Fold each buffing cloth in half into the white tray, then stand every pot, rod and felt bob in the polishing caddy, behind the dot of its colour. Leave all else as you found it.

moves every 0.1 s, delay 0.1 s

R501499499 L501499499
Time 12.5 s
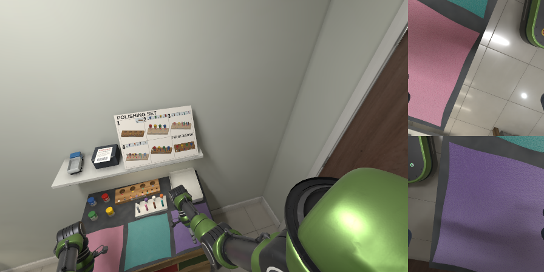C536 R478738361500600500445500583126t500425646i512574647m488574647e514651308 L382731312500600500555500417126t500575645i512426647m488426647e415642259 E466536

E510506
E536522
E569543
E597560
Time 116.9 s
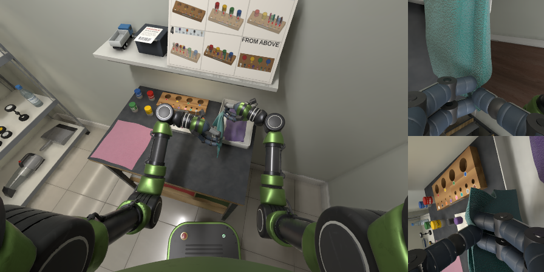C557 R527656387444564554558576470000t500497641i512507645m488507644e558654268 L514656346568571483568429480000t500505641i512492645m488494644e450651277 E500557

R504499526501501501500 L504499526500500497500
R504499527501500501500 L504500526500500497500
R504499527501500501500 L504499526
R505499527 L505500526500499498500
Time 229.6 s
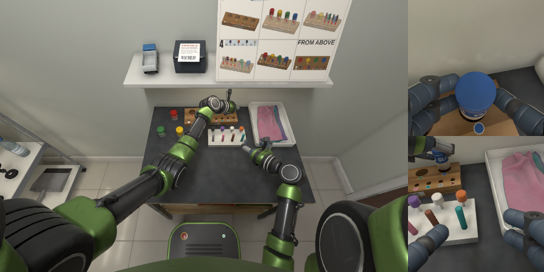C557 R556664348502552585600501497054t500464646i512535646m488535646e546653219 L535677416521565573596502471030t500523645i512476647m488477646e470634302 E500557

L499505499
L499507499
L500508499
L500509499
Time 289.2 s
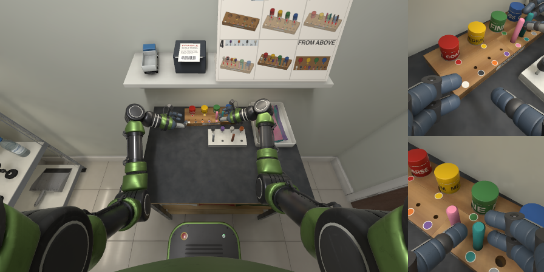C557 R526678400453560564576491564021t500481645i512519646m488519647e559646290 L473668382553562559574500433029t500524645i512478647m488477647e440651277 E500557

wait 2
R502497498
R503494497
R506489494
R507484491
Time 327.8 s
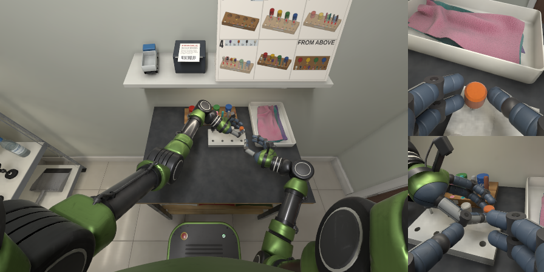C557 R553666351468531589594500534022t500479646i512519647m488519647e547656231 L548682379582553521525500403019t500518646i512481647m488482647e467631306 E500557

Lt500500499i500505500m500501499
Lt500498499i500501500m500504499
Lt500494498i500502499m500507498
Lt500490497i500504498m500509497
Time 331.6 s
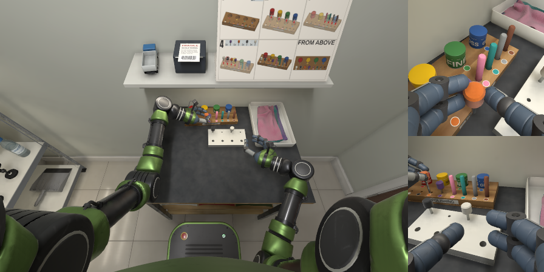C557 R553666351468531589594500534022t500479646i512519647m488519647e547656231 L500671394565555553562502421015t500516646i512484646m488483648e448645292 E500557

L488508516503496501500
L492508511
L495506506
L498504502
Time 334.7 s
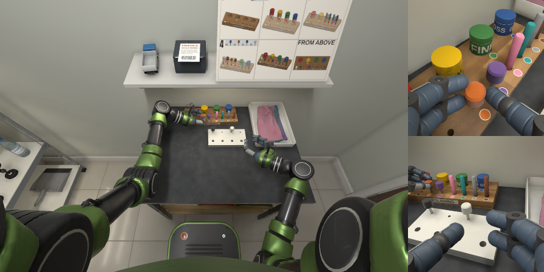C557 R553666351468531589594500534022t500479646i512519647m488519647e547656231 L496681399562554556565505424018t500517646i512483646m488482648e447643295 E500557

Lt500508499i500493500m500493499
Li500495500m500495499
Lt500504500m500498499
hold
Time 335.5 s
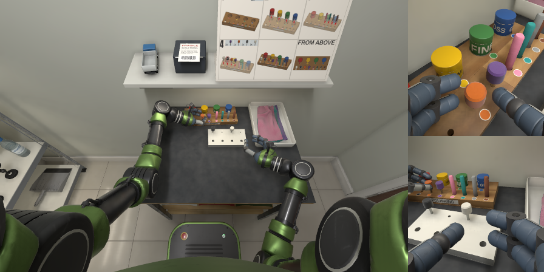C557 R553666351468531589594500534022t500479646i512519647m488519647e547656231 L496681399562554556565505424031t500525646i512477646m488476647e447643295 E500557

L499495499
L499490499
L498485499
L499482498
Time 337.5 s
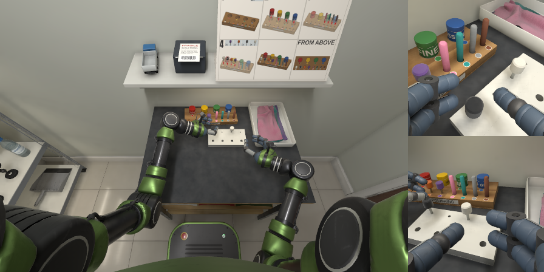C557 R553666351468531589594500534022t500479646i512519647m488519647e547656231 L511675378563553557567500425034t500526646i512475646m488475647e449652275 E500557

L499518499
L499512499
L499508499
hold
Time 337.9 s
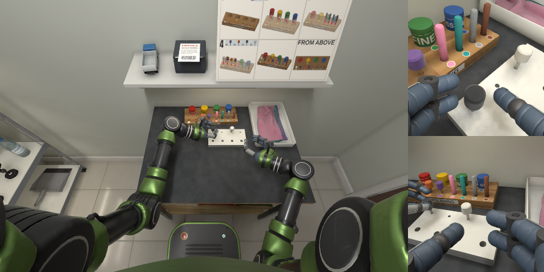C557 R553666351468531589594500534022t500479646i512519647m488519647e547656231 L510681378563553557567500425034t500526646i512475646m488475647e449652275 E500557

hold
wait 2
Lt500497499i500501500m500502499
L501500499t500494498i500504499m500504499
Lt500495500i500505500m500505500
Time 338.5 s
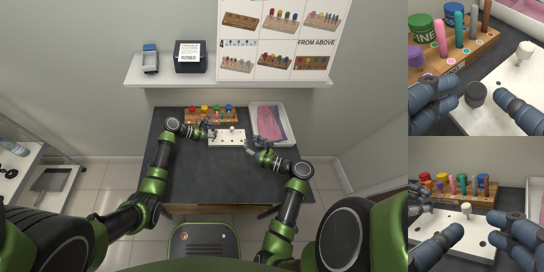C557 R553666351468531589594500534022t500479646i512519647m488519647e547656231 L510682378563553557567500425032t500525645i512475646m488476646e449652275 E500557

hold
Lt500497501i500504501m500504501
Lt500496500i500504500m500505500
Lt500495500i500505500m500505500
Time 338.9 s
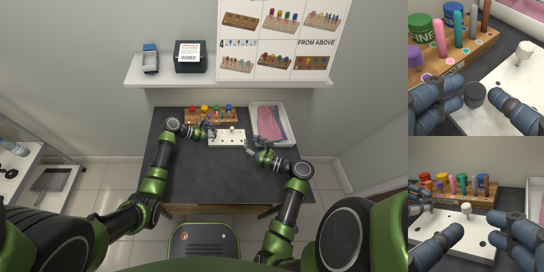C557 R553666351468531589594500534022t500479646i512519647m488519647e547656231 L511682378563553557567500425021t500519645i512481647m488482647e449652275 E500557

Lt500495500i500505500m500506500
Lt500501500i500505500m500501500
Lt500498499i500501499m500503499
Lt500494498i500503499m500505498
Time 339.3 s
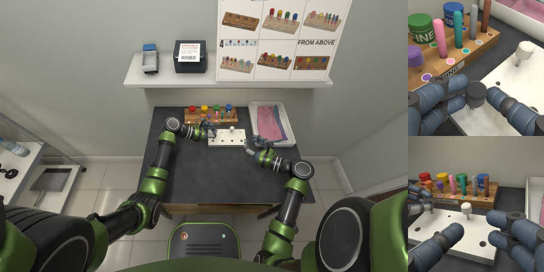C557 R553666351468531589594500534022t500479646i512519647m488519647e547656231 L511682378563553557567500425018t500519646i512484647m488483647e449652275 E500557

Lt500490496i500504498m500507497
Lt500491497
Li500506498
Lm500508498
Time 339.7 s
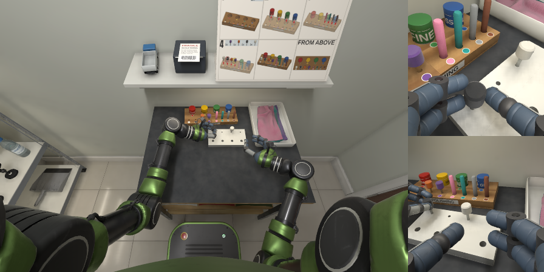C557 R553666351468531589594500534022t500479646i512519647m488519647e547656231 L511682378563553557567500425016t500517645i512484647m488483647e449652275 E500557

Lt500493498
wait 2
L500497499
L500495499
L500492499
L500490499
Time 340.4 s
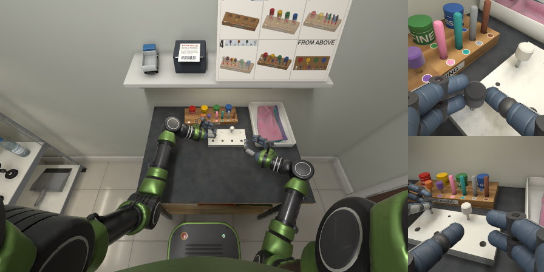C557 R553666351468531589594500534022t500479646i512519647m488519647e547656231 L511681378563553557567500426016t500517645i512484647m488483647e449652275 E500557

L500488499
L500486499
L500487499
L500489499
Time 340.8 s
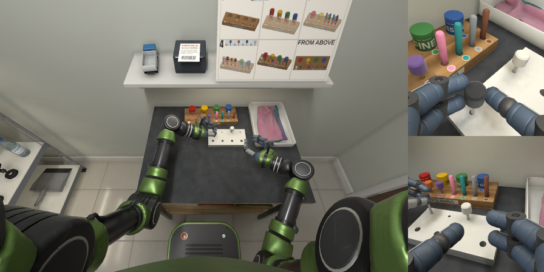C557 R553666351468531589594500534022t500479646i512519647m488519647e547656231 L511678378563553557567500426016t500517645i512484647m488483647e449652275 E500557

L500489500
L498487500
L493488502
L487490505
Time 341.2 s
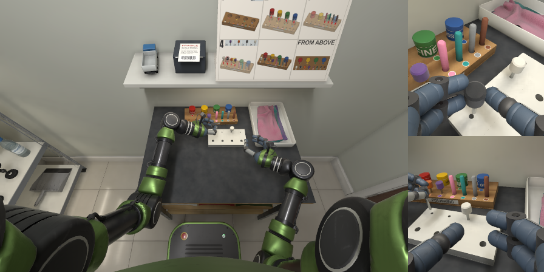C557 R553666351468531589594500534022t500479646i512519647m488519647e547656231 L511674378563553557567500425016t500517645i512484647m488483647e449652275 E500557

L479493510499500501500
L473495513
L471496515499500501500
L472498515499500501500
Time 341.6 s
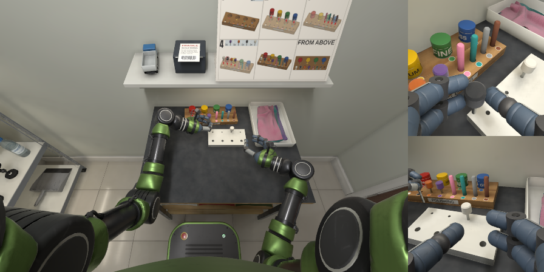C557 R553666351468531589594500534022t500479646i512519647m488519647e547656231 L502671383563554556567500425016t500517645i512484647m488483647e447651279 E500557

L473499514
L474499515499499501500
L476499515
L479499518500499502500
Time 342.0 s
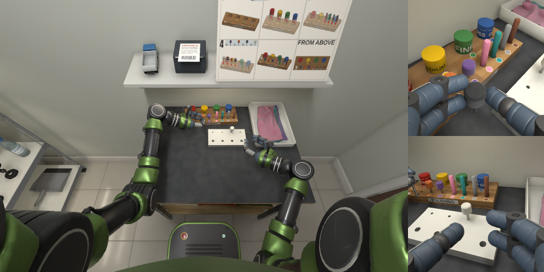C557 R553666351468531589594500534022t500479646i512519647m488519647e547656231 L493671388562555556567499426016t500517645i512484647m488483647e445649284 E500557

L484501519503500503500
L487502522505500503500
L491505519505500502500
L493507515
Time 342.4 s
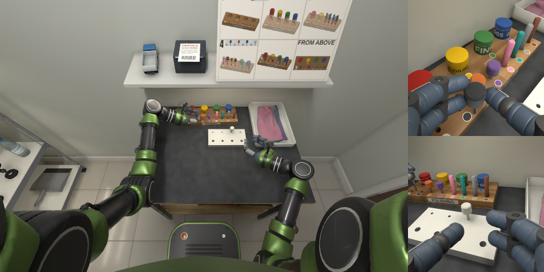C557 R553666351468531589594500534022t500479646i512519647m488519647e547656231 L488672395561554558567504426016t500517645i512484647m488483647e444646290 E500557

L495508509
L497506505
hold
hold
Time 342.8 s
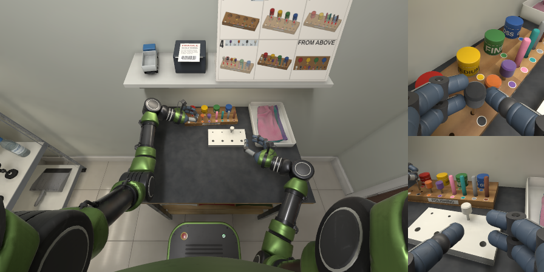C557 R553666351468531589594500534022t500479646i512519647m488519647e547656231 L487675398561554559567505426016t500517645i512484647m488483647e443645292 E500557

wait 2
L500500500
hold
L500501500
L500501500500500499500
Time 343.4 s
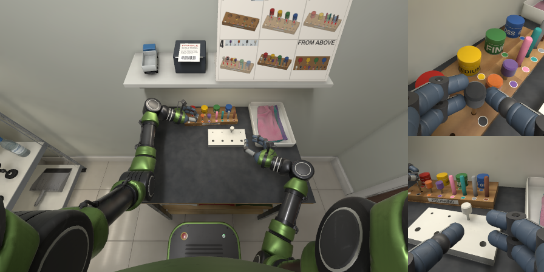C557 R553666351468531589594500534022t500479646i512519647m488519647e547656231 L487675398560554559567505426016t500517645i512484647m488483647e443644292 E500557

L500501500
Lm500508497
hold
hold
L500500500
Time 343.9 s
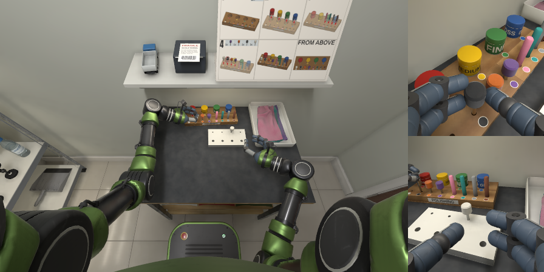C557 R553666351468531589594500534022t500479646i512519647m488519647e547656231 L487676399561554558567505426015t500517645i512484647m488484647e443644293 E500557

hold
L499501500
L499502499
L499503499
L500504499
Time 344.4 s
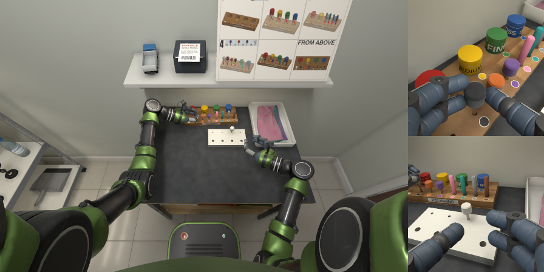C557 R553666351468531589594500534022t500479646i512519647m488519647e547656231 L487676399561554558567505426015t500517645i512484647m488484647e443644293 E500557

L500505499
L500506499
L500507499
L500507499
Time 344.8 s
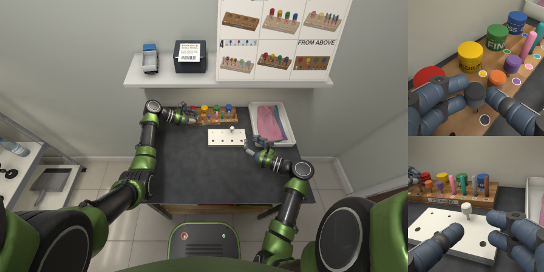C557 R553666351468531589594500534022t500479646i512519647m488519647e547656231 L487678399561554559567505426015t500517645i512484646m488484647e443644293 E500557

L500506499
L500505499
L500504499
L500503499
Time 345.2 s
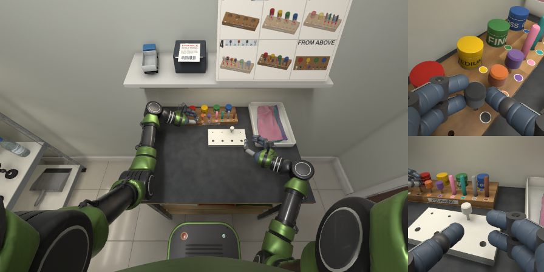C557 R553666351468531589594500534022t500479646i512519647m488519647e547656231 L487681399561554558567505426015t500517645i512484646m488484647e443644293 E500557

hold
hold
hold
Lt500495499i500504499m500506498
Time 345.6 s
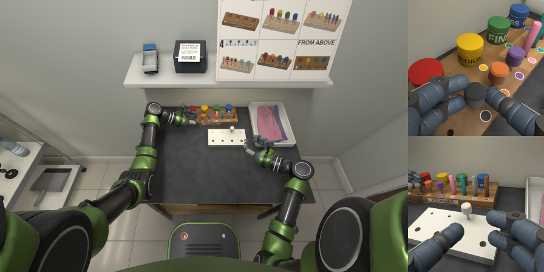C557 R553666351468531589594500534022t500479646i512519647m488519647e547656231 L487682399561554558567505426015t500517645i512484646m488484647e443644293 E500557

Lt500498499i500501499m500502499
Lt500501500i500499500m500499500
Lt500502500i500498500m500498500
Lt500503500i500497500m500497500
L500500499t500504500i500495500m500496500
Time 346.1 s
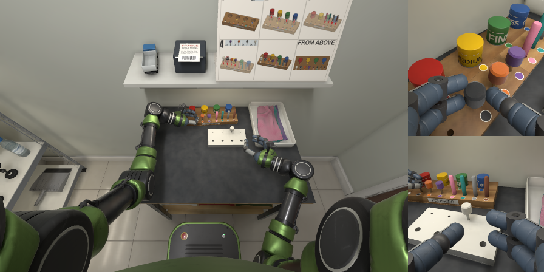C557 R553666351468531589594500534022t500479646i512519647m488519647e547656231 L487682399561554558567505426019t500519645i512483647m488482647e443644293 E500557

Lt500505500i500494500m500494500
Lt500504500m500496500
hold
hold
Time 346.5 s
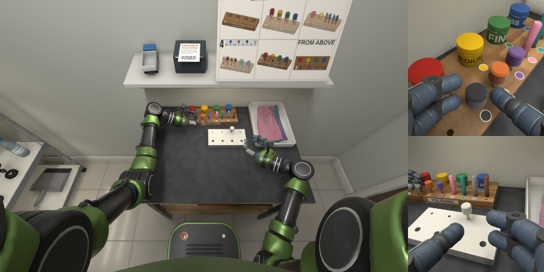C557 R553666351468531589594500534022t500479646i512519647m488519647e547656231 L487682399561554558567505426030t500524645i512477647m488477647e443644293 E500557

hold
Lm500500499
hold
hold
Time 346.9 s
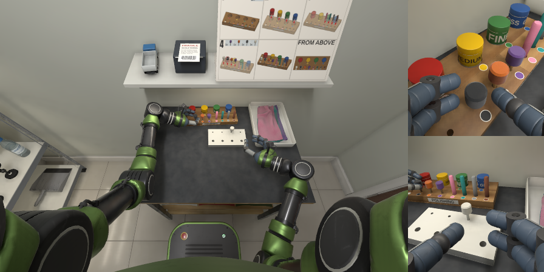C557 R553666351468531589594500534022t500479646i512519647m488519647e547656231 L487682399561554558567505426030t500524645i512476647m488477647e443644293 E500557

L499496499
L499493499
L498487498
L498482497
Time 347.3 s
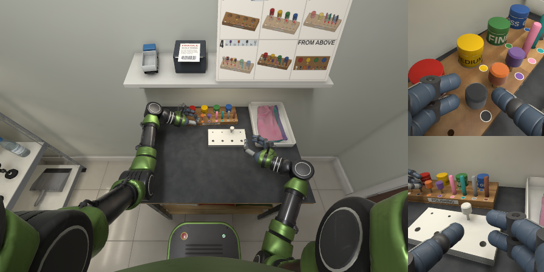C557 R553666351468531589594500534022t500479646i512519647m488519647e547656231 L487680399561554559567505426030t500524645i512476647m488477646e443644293 E500557

L500480496
L503481493t500502500i500499500m500498500
L510485488499500499500
L517488482498500498500i500499500
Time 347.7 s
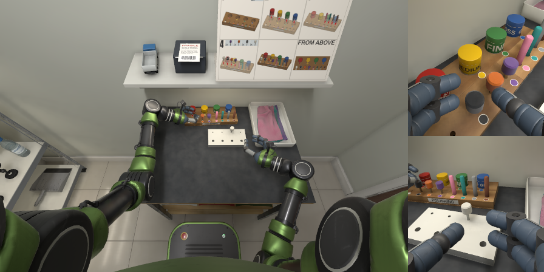C557 R553666351468531589594500534022t500479646i512519647m488519647e547656231 L487675398561554559567505426031t500525646i512476647m488476646e443645292 E500557

L524491478497500498500
L529493476497501498500
L531495477
L531497480
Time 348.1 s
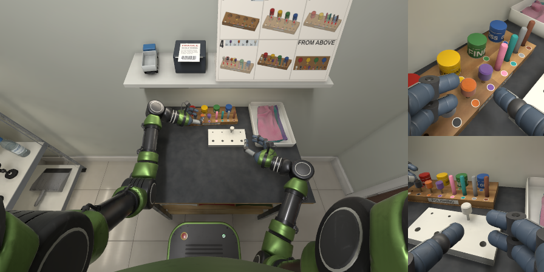C557 R553666351468531589594500534022t500479646i512519647m488519647e547656231 L495671391562554557567501426034t500526646i512475647m488475646e446648285 E500557

L530498483500500499500
L530499485
L530499486
L531499488501500499500
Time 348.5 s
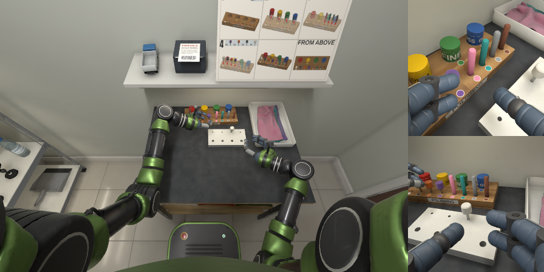C557 R553666351468531589594500534022t500479646i512519647m488519647e547656231 L505671385562554556567500426034t500526646i512475647m488475646e448650282 E500557

L532500488
L532500490501500499500
L532499491
L532499492
